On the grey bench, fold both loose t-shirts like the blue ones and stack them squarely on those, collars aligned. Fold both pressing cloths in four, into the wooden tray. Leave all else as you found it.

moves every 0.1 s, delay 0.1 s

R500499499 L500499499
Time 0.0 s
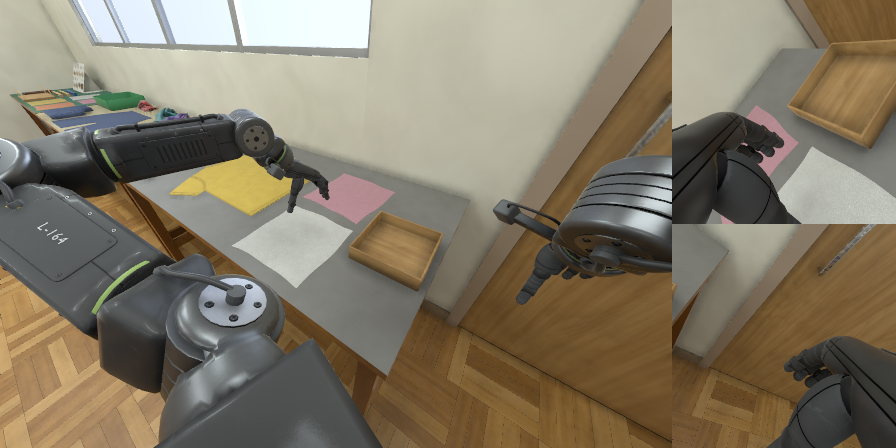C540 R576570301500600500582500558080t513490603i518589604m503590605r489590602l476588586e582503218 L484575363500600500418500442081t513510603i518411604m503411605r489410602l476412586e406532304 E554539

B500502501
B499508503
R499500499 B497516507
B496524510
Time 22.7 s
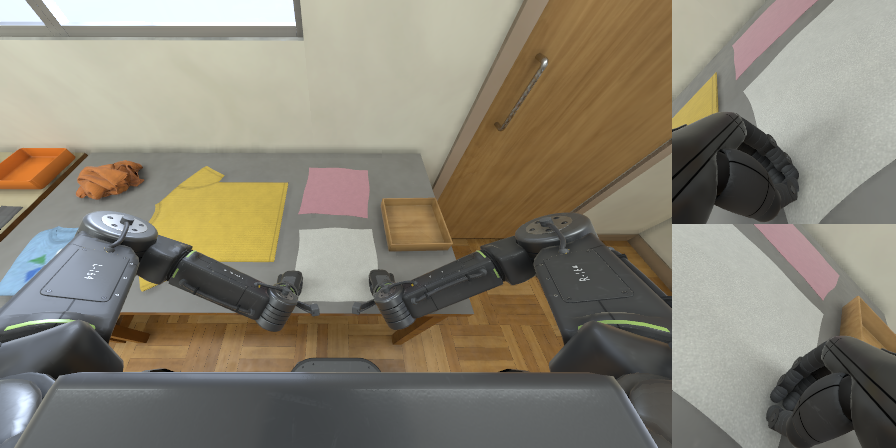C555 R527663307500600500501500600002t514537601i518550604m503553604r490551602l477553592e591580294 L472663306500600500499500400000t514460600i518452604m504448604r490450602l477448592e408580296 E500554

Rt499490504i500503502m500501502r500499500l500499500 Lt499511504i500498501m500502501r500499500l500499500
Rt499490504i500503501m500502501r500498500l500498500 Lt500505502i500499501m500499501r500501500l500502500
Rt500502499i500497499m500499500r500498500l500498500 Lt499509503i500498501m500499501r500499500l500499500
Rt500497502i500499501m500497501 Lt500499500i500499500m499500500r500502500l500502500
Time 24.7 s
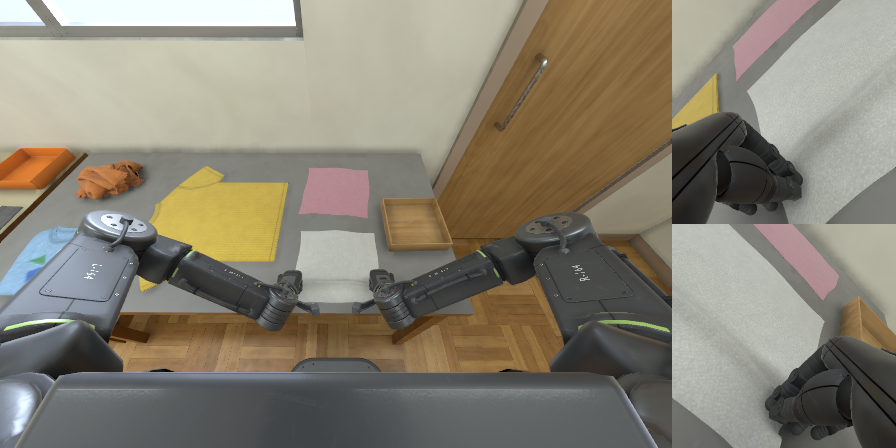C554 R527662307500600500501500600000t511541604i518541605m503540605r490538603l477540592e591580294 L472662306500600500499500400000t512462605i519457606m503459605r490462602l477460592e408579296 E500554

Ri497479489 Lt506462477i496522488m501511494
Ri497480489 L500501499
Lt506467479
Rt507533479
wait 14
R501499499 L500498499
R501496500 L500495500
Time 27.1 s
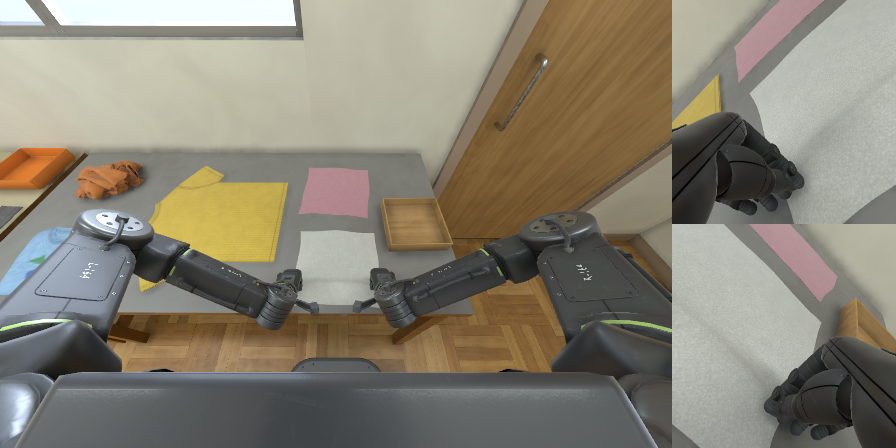C555 R527660307500600500501500600000t511542604i518540605m503540605r490538603l477540592e592578294 L472659307500600500499500400000t512456603i519460605m504459605r490462602l477460592e407578296 E500554

R500488502t501497501i499501500m500501500r500502500l500501500 L500489501t500507501i499498501m499499501r500496500l500497500
R500490501t501495501r500504500l500504500 L500491501i500498501
R500494500t501495501m500501500 L500494501t499506500l500497500
Rt501497500i500499500 Li501500500m499499500
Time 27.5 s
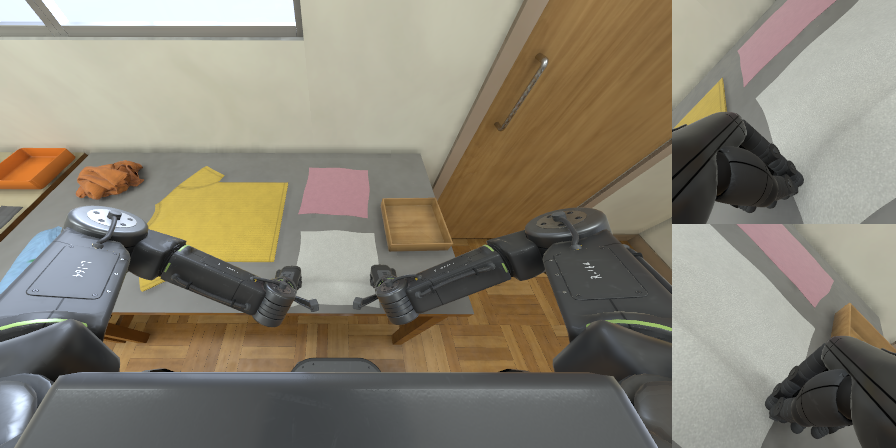C555 R527656308500600500501500600000t511539604i518544606m503542605r490540602l477542592e593577294 L472657307500600500499500400000t511460604i519457606m503459606r490459602l477457592e406576296 E500554

Rt501505497i500495498m500499499 Lt499502500
Rt501502498i500497499m499500500 Lt500500499i500501499
Rt500500499i500498499 Lt500499499
Rt501501499i500498499 Li500501500
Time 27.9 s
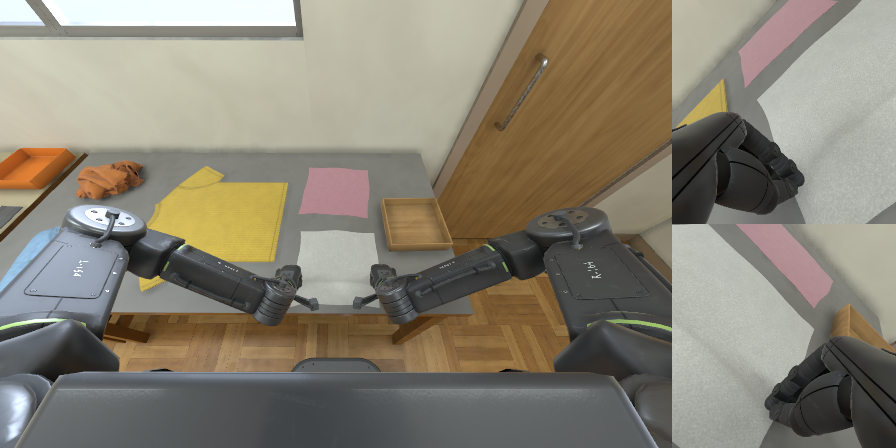C555 R527656308500600500501500600000t511539603i519543606m503541605r490542603l477543592e593577294 L472656307500600500499500400000t511460602i519458605m502459605r490458602l477456592e406576296 E500554

hold
Rt501501499i500499500m500501500r500501500l500501500 Lt500501500i500501500m499499500r500499500l500499500
Rt500496500i500502500m500504500r500503500l500503500 L501500499t499505501i500498501m500496501r500497500l500497500
R499500499t500491501i500505501m500507501r500506500l500506500 Lt499509501i501495501m500494501r500495500l500495500
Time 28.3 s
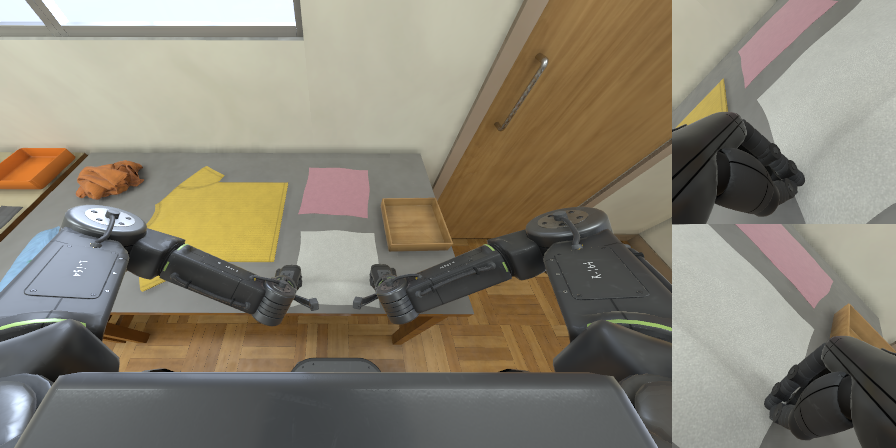C555 R527656308500600500501500600000t511538603i519543606m502542605r490543603l477544592e593577294 L472656307500600500499500400000t511461602i520458606m502458605r490457602l477455592e406576296 E500554

R499500498t500488501i501511501m500509501r500507500l500508500 L502499500t499513501i501490502m500491501r500494500l500492500
Rt500492501i500507500r500506500l500505500 Lt500507501i500494501m500495500l500496500
R499499498t500493501i499507500m501507500r500507500l500506500 L502499500t501508501i499492500m500493500r500492500l500494500
Rm501504500l500505500 Lt501504501m501496500r500495500
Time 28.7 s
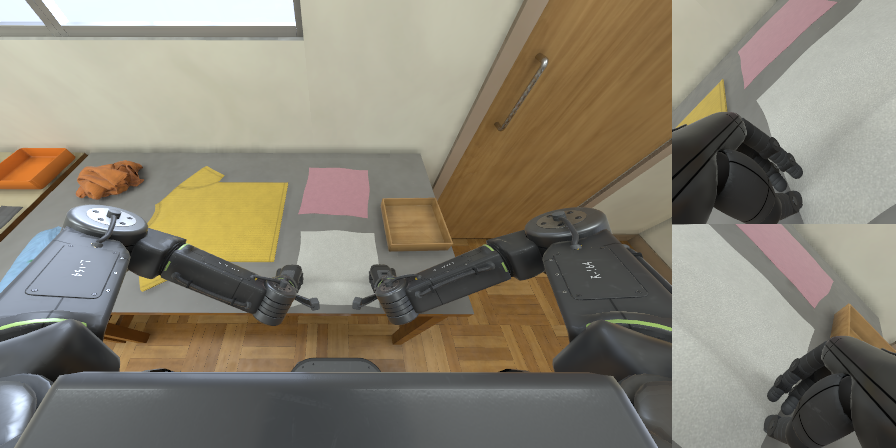C555 R527656307500600500501500600010t511528604i519551606m502550606r490550602l477551592e593577294 L472656308500600500499500400009t510471603i520450607m502450606r490451602l477449592e406576297 E500554

R499500498t501494501i499505500m500505500r500506500l500506500 L501500500t501506500i499493499m501494499r500493500l500493500
Rt501496500l500505500 L501501500t501503500i499497499m501497499r500497500l500496500
Rt501495500i499504499m500505499r500505500l500505500 Lt501506500i499495499m500494500r500494500l500494500
R499500499t501498500m501503499 L501500499t501503501i499498499m500497500r500496500
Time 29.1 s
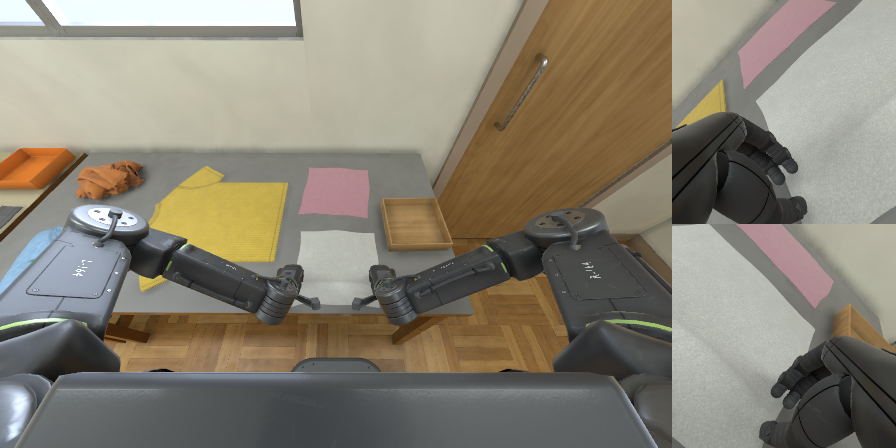C555 R527656307500600500501500600021t512522604i518557606m503556606r490556602l477558592e593577294 L473656308500600500499500400020t512477604i519444606m503445605r490444602l477443592e407576297 E500554

Rt501495500i500505500m501505500r500505500l500505500 L501500499t501506501i499495500m500494500r500494500l500494500
R499500499i500503500 L502500500501500500500i499496500
R499500498501500500500t500494500i500505500m500505500r500505500l500505500 Lt500505500i500494500m500495500r500495500l500495500
Li500497500
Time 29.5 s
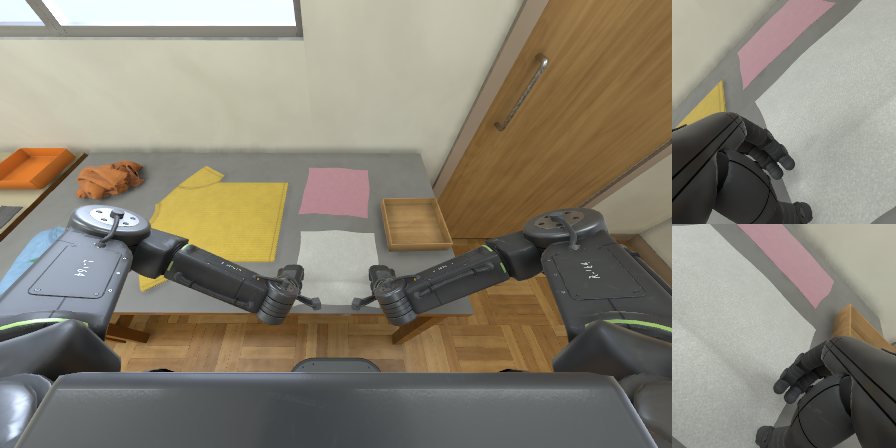C555 R527656307500600500501500600031t513518604i518561605m504561605r490562603l476563592e593577294 L473656308500600500499500400031t513483605i518439605m503438605r490438602l476437592e407577297 E500554

R499501498t500495500i500505500m500505500r500505500l500505500 L501500499t500505500i500495500m500495500r500495500l500495500
R499501499 Li500497500m500497500
Rt500495500i500505500m500505500r500505500l500505500 L501501499t500506500i500495500m500495500r500495500l501495500
Lt500504500
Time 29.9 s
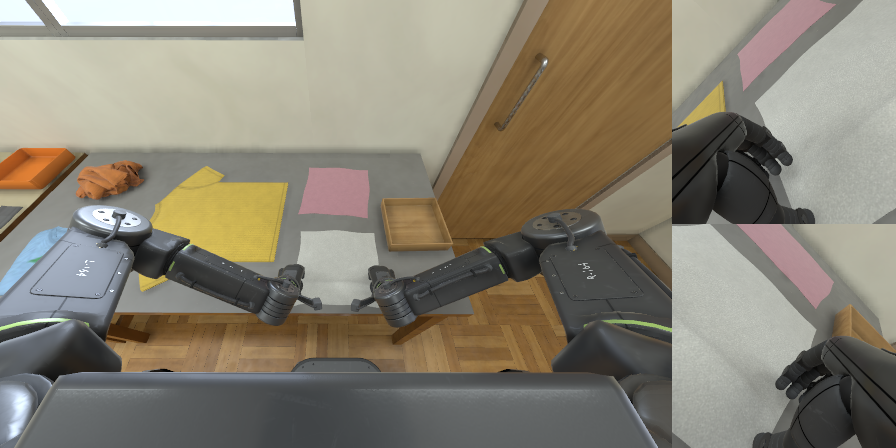C555 R526657307500600501501499600042t513512604i518567605m504567605r490567603l476569592e592578294 L474657308500600501499501400042t512488605i518433605m503433605r490433602l477430592e408577297 E500554

R499501499t500494500i500506500m500506500r500505500l501503500 L500502499t500506500i500494500m500494500r500495500l500495500
R499502499t500496500i500504500m500504500l501503500 L500502499t500503500i500497500m500497500l500497500
R499503499t500495500i500505500m500505500r500505500l501503500 L500503499t500505500i500495500m500495500r500495500l500496499
R499504499l500504499 L501504499i500496500
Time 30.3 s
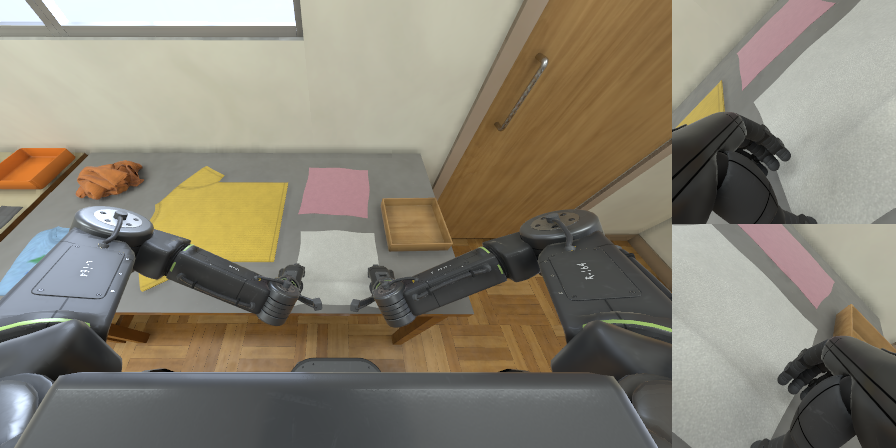C555 R526657307500600501501499600053t512506605i518573605m504572605r490573603l477574592e592578294 L474657308500600501499501400053t512493605i518428605m503428605r490427602l477425592e408578297 E500554

R500505499t500495500i500505500m500505500r500506500l500505498e496500502 L501505499t500506500i500494500m500494500r500495500l500496498
R500505499t500496500e496500502 L501505499
R500505500 L500505499
R500505500 L500505499
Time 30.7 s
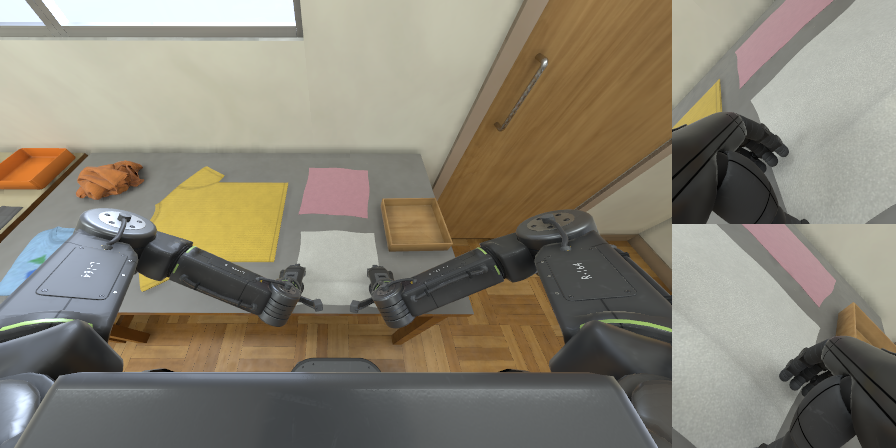C555 R526660307500600501501499600063t512502605i518577605m504577605r489578603l477577591e591579295 L474659308500600501499501400064t512499605i518422606m503423605r490423602l477424591e409579297 E500554

R500505499 L500505499
R500506499 L500506499
R500507499 L500507499
R500506499 L500507499
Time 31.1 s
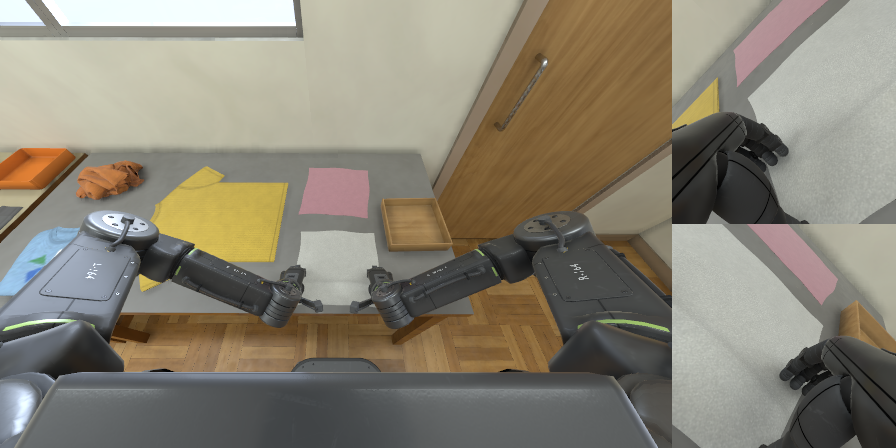C555 R526661307500600501501499600063t512501605i518577605m504577605r489578603l478577591e590580294 L474661308500600501499501400064t512499605i518422605m503422605r490423602l477424591e409580296 E500554

R500505499 L500505499
R500503499 L500504499
Lr500501500l499498499
Lt501495500i500503500m500502500r500505500l499502500
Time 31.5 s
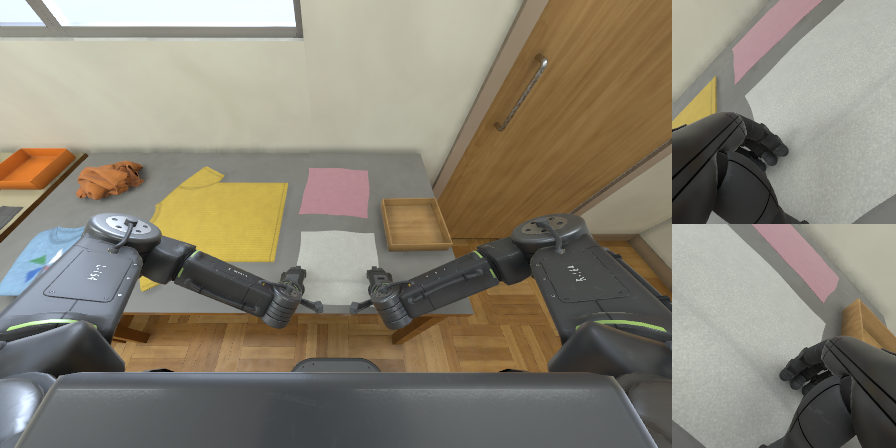C554 R526663307500600501501499600063t512501605i518577605m503578605r489578603l478577591e590581294 L474663308500600501499501400064t512499605i518422605m503422605r490423602l477424591e409581296 E500554

L500502500t501491500i500505500m501503500
hold
R500502499 Lt501493500m500504500r500503500l500500499
Li500502500m500504500r500504500l500501499
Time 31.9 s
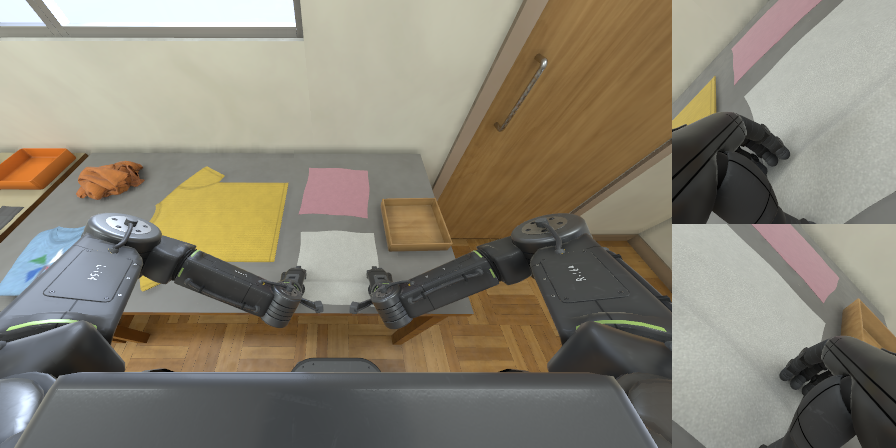C554 R526663307500600501501499600063t512501605i518577605m503578605r489578603l478577591e590581294 L474663308500600501499501400058t512495605i518427605m503424605r490427602l477429593e409581297 E500554

Rt500501500i500499500m500499501r500498500l499501500 Lt501496500l499500499
Rt500506500i500498500m500498500r500494500l499497501 Lt501498500i499500500m500501500r500501500l499498499
Rt501512500i500495500m500497500 Lt500501500i500498500m500499500r500496500l499494499
Rt501516500i500493500m500495500r500495500l500497501 Lt500503500i500497500m500498500r500493500l500493498
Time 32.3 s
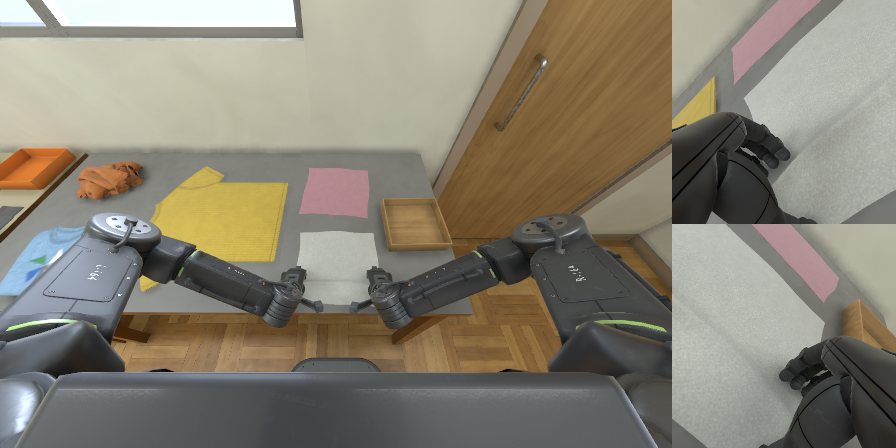C554 R526663307500600501501499600061t512503604i518576605m503577605r490575603l477575592e590581294 L474663308500600501499501400055t512495604i518428605m503426605r490430602l477432593e409581297 E500554

Rt501512500m500495500r500496500l500497500 Li500497500
Rt501507500m500495500r500495500l500495500 Li500497500m500498501l499494498
Ri500498500m500496500r500495500l500497500 Lt501501500i500501500m500500501r500501500l499496499
Rt500501500i500499500m500498500r500499500 Li500501500
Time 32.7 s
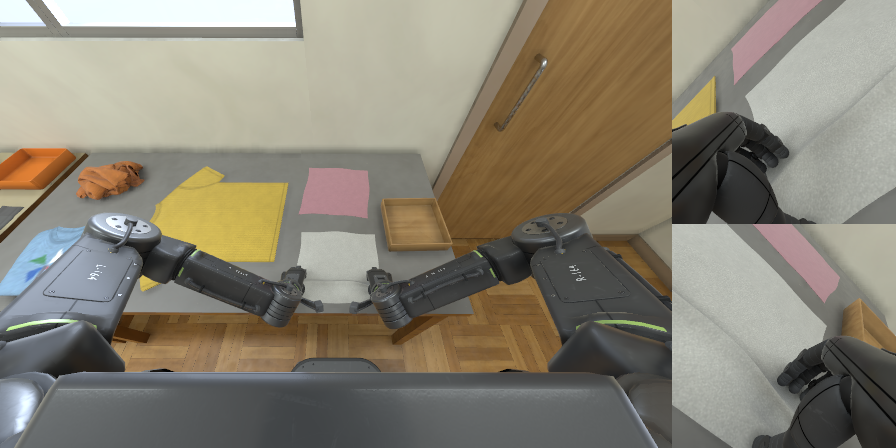C554 R526663307500600500501500600047t512511605i518570605m503571605r490568603l477570592e590581295 L474663309500600501499501400059t512496604i518424606m503425605r490424603l477426592e409581297 E500554

Rt500497500i500502500m500501500r500504500l500503500
Rt500494500i500504500m500503500r500507500l501503500
Rt500493500i500505500l500505499
Rt500493500m500503501
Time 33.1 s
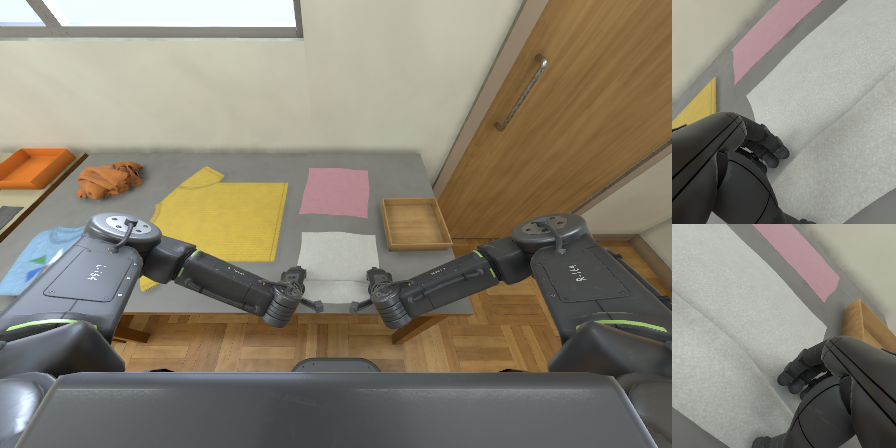C554 R526663307500600501501499600051t512509604i518573605m503573605r490574603l477574592e590581294 L474663308500600501499501400058t512496604i518425605m503426605r490426603l477424591e409581297 E500554

Rt501493500i500503500l500502500
Rt501494500m500502501l500501500 Lm500500501
Ri500500499
Ri500499500m500503501
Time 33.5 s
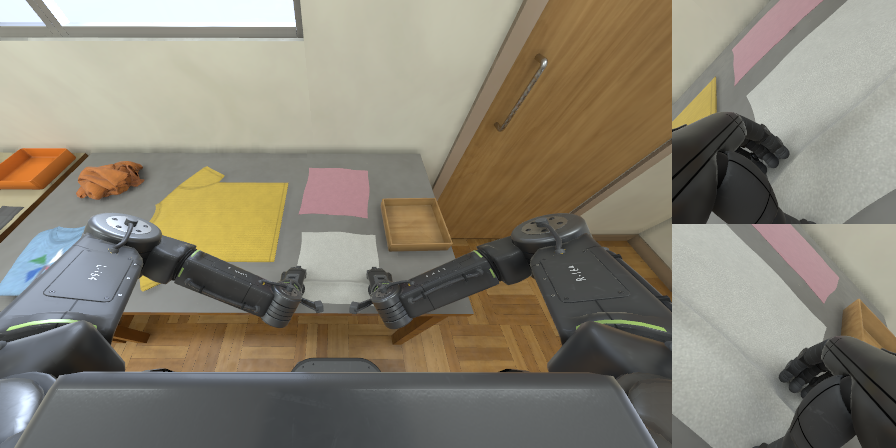C554 R526663307500600501501499600059t513502604i518575605m503573605r490574603l477576591e590581294 L474663309500600501499501400058t512496604i518425605m503426605r490426603l477424591e409581297 E500554

Rt500501500m500500501r500497500l500497500 Lt501496500i500501500m500501500r500504500l500504500
Rt500511500i500496501m500497500r500494500l500494500 Lt501489500i500504500m500503500r500505500l500505500
Rt501520499i500491500m500495499 Lt501482499i500508500m500505500l500504500
Rt502526497i500488499m500492499 Lt501481499i500509500m500506500r500503500l500502500
Rt502520497i500490499m500493499r500496500l500497500 Lt501488499m500506500r500505500l500504500
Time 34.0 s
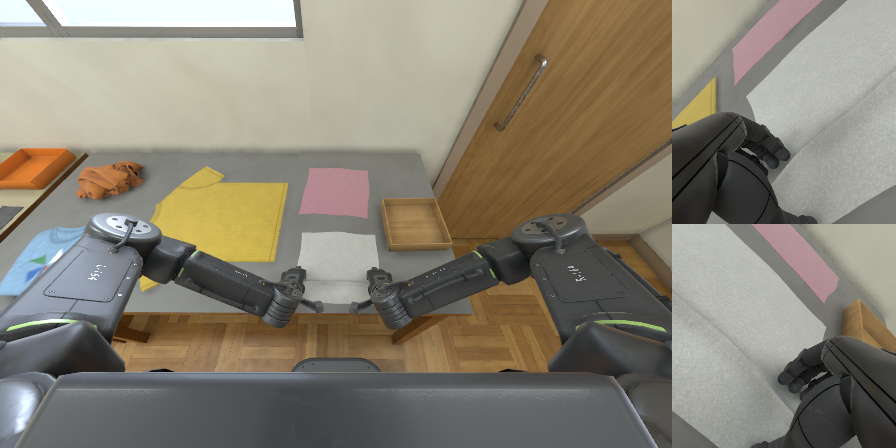C554 R526663307500600501501499600045t512512604i518569606m504570605r490569603l477570591e590581295 L474663308500600501499501400044t513486604i518431606m503428605r490430603l477429592e409581297 E500554

Rt501510498i500492499m500492500r500492500l500492500 Li500505499m500507499r500508500l500507500
R500502499t499500500m500493500r500490500l500490500 Lt499500500m500506500r500508500l500508500
Rt499496501i500496500r500492499l500492500 Lt499502501i500503500m500505500r500506500l500506500
Rt499495502i500499501m500499501r500497500l500497500 Lt499503501i500501501m500502501r500502500l500502500
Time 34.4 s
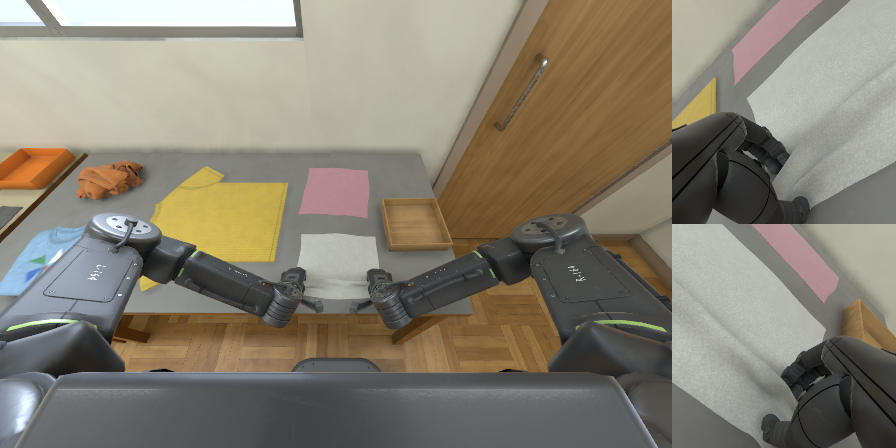C555 R526663307500600501501499600022t514527602i518561604m504562604r490562603l477563591e590581294 L474663308500600501499501400030t513478603i518436605m503435605r490437603l477435592e409581296 E500554

Rt499491502i500504501m500504501r500504500l500505501 Lt499508501i500497501m500498501r500496500l500497501
Rt499486502i500508501m500509501r500511500l500510501 Lt499512501i500493500m500494500r500491500l500491500
Rt500485501i500510500m500510500r500511500l500512500 Lt500513501i500492500m500493500r500490500
Rt500485501i500509500m500509500r500508500 Lt500512500i500493500m500494500l500494500
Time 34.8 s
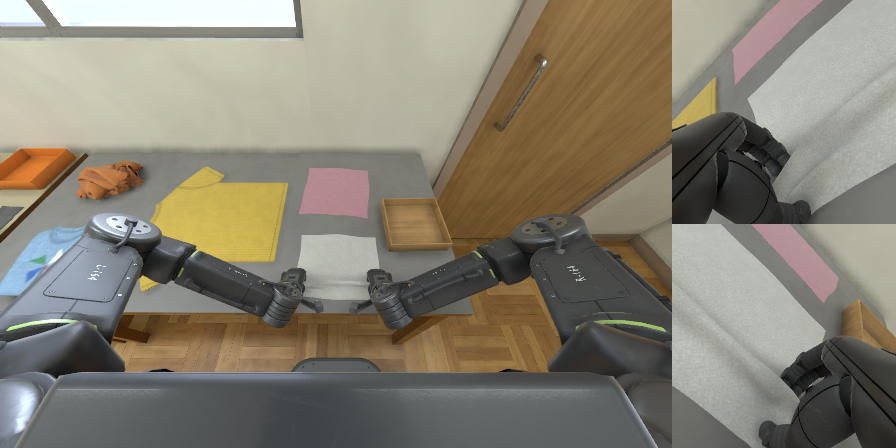C554 R526663307500600501501499600034t512519604i517565605m504565605r490565602l476567593e590581294 L474663308500600501499501400037t512483604i517433605m503433605r490434603l477432592e409581297 E500554

Rt500486500i500506500m500506500 Lt500511500i500497500m500496500l500497500
Rt500487500i500502500 Lt501510500m500497500l500498500
Rt501489500i500499500m500501500 Lt501508500
Rt501500500i500499500r500498500l500498500 Lt501500500m500499500r500502500l500501500
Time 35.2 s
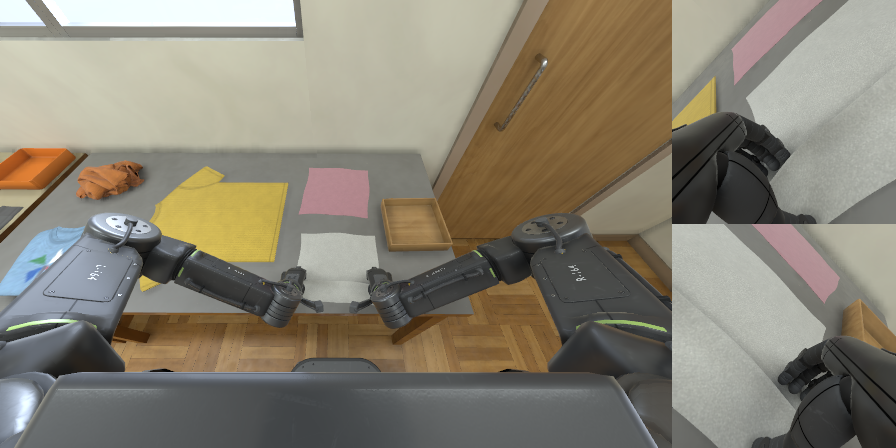C554 R526663307500600501501499600052t512508604i517572605m503572605r490571603l477573592e590581294 L474663308500600501499501400051t512493604i518429605m503429605r490429603l477428592e409581296 E500554

Rt501514500i500496500m500498500r500496500l500496500 Lt501489500i500504500m500502500r500505500l500505500
Rt501526497i500490500m500495500 Lt501478498i500509499m500505500
Rt503537492i500484498m500491499 Lt502469494i500514498m500508499
Rt503535489i500484497m500490498r500497500l500498500 Lt503469492i500515498m500509499r500503500l500503500
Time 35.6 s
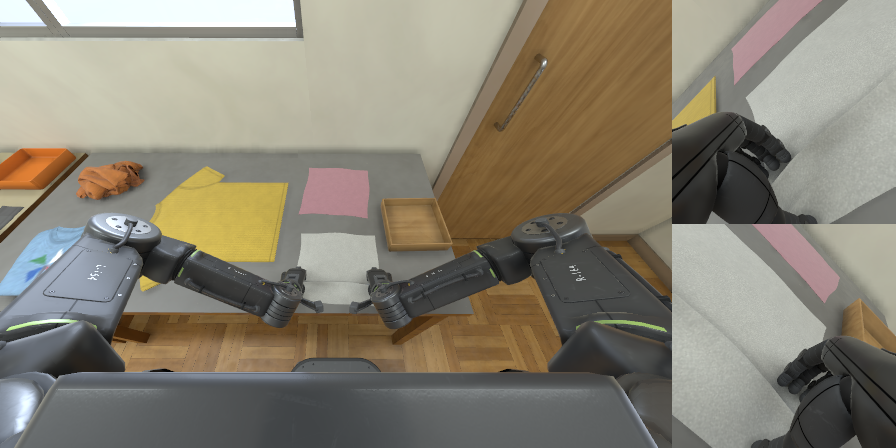C554 R526663307500600500501500600045t512512604i517568605m504570605r490568603l477569592e590581295 L474663308500600501499501400044t513488604i518432605m503430605r490433603l477432592e409581297 E500554

Rt502516495i500488498m500491499r500493500l500493500 Lt501484496m500509500r500506500l500506500
Rt498474506i500510502m500504502r500501500l500501500 Lt500499501i500504500r500508499l500508500
Rt497467509i500515503m500508503 Lt499507504m500504501r500509499l500508500
Rt498472506i500517502m500509503 Lt499509504i500499501r500507500l500507500
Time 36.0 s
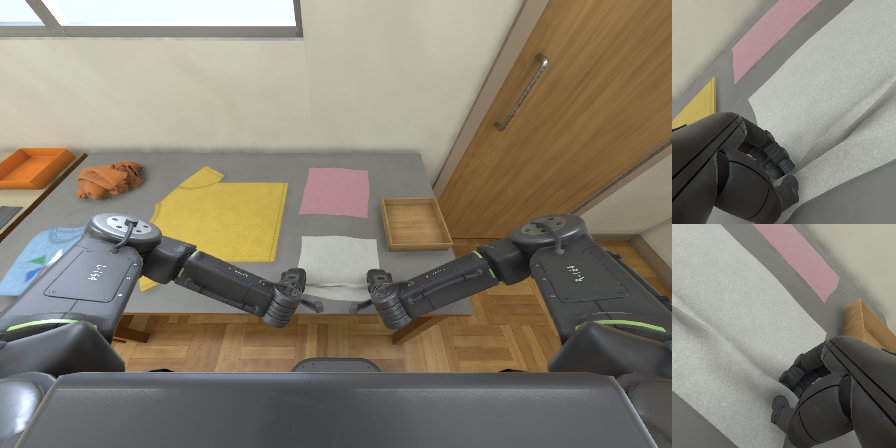C555 R526663307500600501501499600018t514529602i517558604m504562604r490564603l476567592e590581294 L474663308500600501499501400007t514463600i518446604m503441604r490440602l477439592e409581296 E500554

Ri500513500m500507501 Lt499508503i500498501r500505500
Rt500492500i500508500 Lt499506502r500503500l500503500
R500500500i500499500 L500500500m500501501r500502500
Rt500494500i500494500m499503501 Lt499503501l500501500
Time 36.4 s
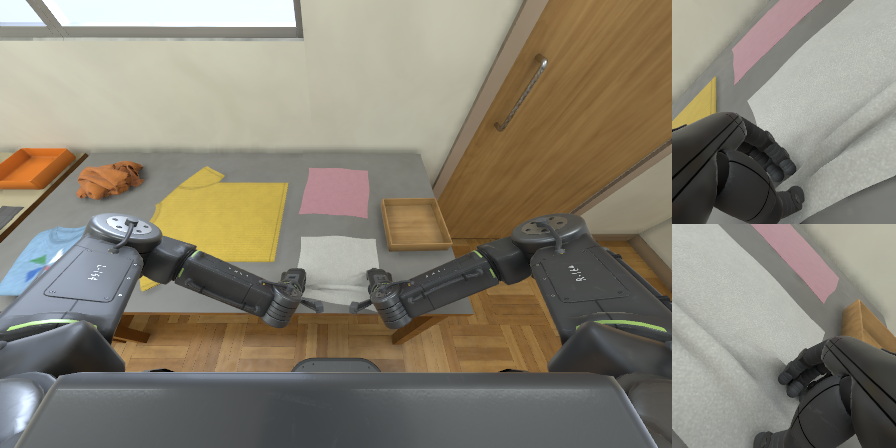C554 R526663307500600501501499600045t512513605i517574605m504568605r490567603l477569592e590581294 L474663308500600501499501400013t514469603i518445604m503442604r490446602l477444592e409581296 E500554

Li500500501r500501500l500501500
Rm499502501 Li500501500m500501500r500501500
Rt500502500m500501500 Lt500501501r500501500l500501500
Rt500503500 Lt500501501r500501500l500501500
